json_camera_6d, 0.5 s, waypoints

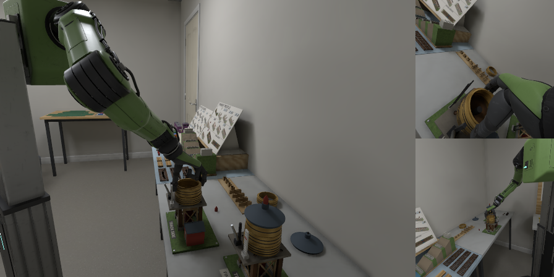R -70 163 801, -3 97 23, 85 -10 52, 88, tips 15 -3 125, 24 100 125, 6 100 125, -10 43 56. Base. Camera 524, 3 -97 -26
{"arm": {"position": [-0.070, 0.163, 0.801], "rotation": [-0.525, -0.210, 0.825, 0.850, -0.101, 0.516], "gripper": 0.088, "thumb": [0.015, -0.003, 0.125], "index": [0.024, 0.100, 0.125], "middle": [0.006, 0.100, 0.125], "ring": [-0.010, 0.043, 0.056]}, "base": [0.000, 0.000, 0.000]}

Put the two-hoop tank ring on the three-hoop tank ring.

{"arm": {"position": [-0.070, 0.168, 0.801], "rotation": [-0.564, -0.205, 0.800, 0.825, -0.114, 0.553], "gripper": 0.090, "thumb": [0.015, -0.005, 0.125], "index": [0.024, 0.102, 0.125], "middle": [0.006, 0.101, 0.125], "ring": [-0.010, 0.043, 0.055]}, "base": [0.000, 0.000, 0.000]}
